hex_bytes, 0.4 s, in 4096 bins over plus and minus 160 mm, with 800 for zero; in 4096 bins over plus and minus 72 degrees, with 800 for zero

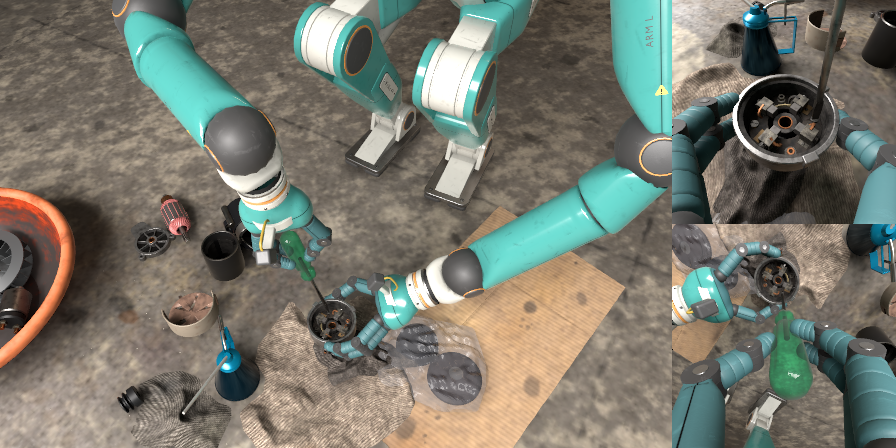R -75 587 420, 16 98 8, -99 16 4, 13, tips 0 -15 145, 12 13 145, -12 18 147. L -32 765 406, -87 49 -8, -8 2 100, 72, tips 0 46 145, 12 -43 146, -12 -43 146. Camera 846, -3 78 63, 100 4 0

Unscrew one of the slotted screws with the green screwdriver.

77F69883670C8537DEFFF8008008008008008008008008008008008018008008008B4800800800800800800800800800
